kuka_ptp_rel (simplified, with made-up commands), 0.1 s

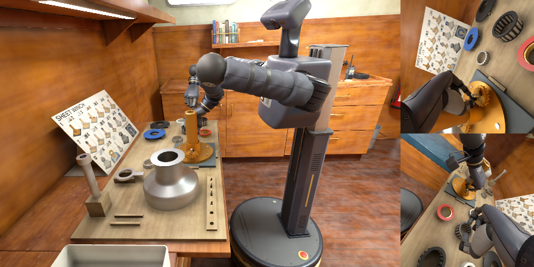R joints 96 74 -95 118 113 -59 -37, 431 -235 134, 0 0 -100, 27 96 0, 11, tips 18 28 107, 18 65 108, 6 43 74, -10 40 66, -21 39 60. L joints 108 6 -115 115 59 -85 87, 459 0 89, 13 41 -90, -94 33 1, 4, tips 16 -31 125, 16 -57 126, 7 -44 67, -10 -41 60, -21 -40 55. Torso joints 642. Base. Camera 454 867 510, -4 -90 -43, -100 6 -4

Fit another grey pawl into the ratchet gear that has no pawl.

L: PTP_REL {A1 -0.15, A2 -0.10, A3 -0.09, A4 -0.04, A5 -0.14, A6 -0.01, A7 0.12}
L: GRIP(0.0)
